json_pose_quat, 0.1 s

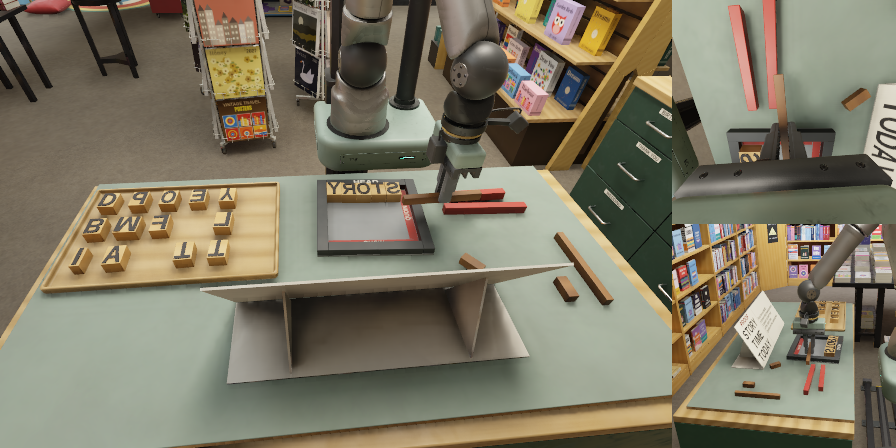R 400 106 77, 0 0 -100, 100 3 0, 11. Camera 896 -152 498, -71 8 -70, 10 100 2
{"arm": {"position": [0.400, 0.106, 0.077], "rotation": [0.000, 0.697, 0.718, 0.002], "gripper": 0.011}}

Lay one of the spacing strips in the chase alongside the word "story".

{"arm": {"position": [0.385, 0.049, 0.077], "rotation": [0.002, 0.710, 0.704, -0.002], "gripper": 0.000}}
